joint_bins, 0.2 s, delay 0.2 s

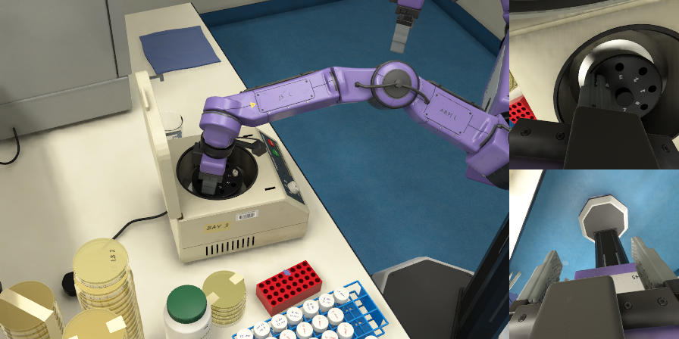R joints 145 9 79 84 104 119 -148, 356 46 390, 0 0 -100, 0 -100 0, 94. L joints 115 -2 -49 52 72 -85 4, 649 444 157, 13 4 -99, 27 -96 0, 2. Torso joints 784. Camera 279 1235 1150, 22 -65 -73, -93 -37 4

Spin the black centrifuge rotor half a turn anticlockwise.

128 127 128 127 128 128 127 255 132 124 128 139 128 132 123 16 128
